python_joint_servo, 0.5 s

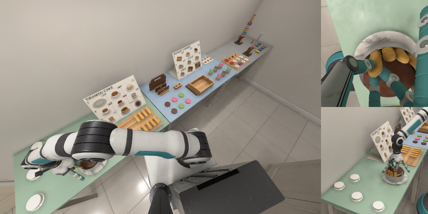R joints -75 57 68 3 55 116, 222 655 130, -4 1 -100, 74 -67 -4, 9, tips 0 -13 146, 100 -32 140, 8 11 146, -6 9 147, -97 -32 142. Torso joints 756. Base. Camera 7 170 888, 51 -17 -84, -31 -95 0
arm.servo_j([-1.313, 0.990, 1.193, 0.047, 0.953, 2.017])
arm.gripper.move(0.009)
arm.move_thumb(0.000, -0.013, 0.146)
arm.move_index(0.100, -0.032, 0.140)
arm.move_middle(0.008, 0.011, 0.146)
arm.move_ring(-0.006, 0.009, 0.147)
arm.move_little(-0.097, -0.032, 0.142)
torso.move(0.756)
base.move(0.000, 0.000, 0.000)

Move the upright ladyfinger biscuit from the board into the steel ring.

arm.servo_j([-1.314, 1.042, 1.178, 0.044, 0.912, 2.017])
arm.gripper.move(0.000)
arm.move_thumb(0.000, -0.004, 0.141)
arm.move_middle(0.005, 0.006, 0.143)
arm.move_ring(-0.003, 0.000, 0.142)
arm.move_little(-0.100, -0.033, 0.140)
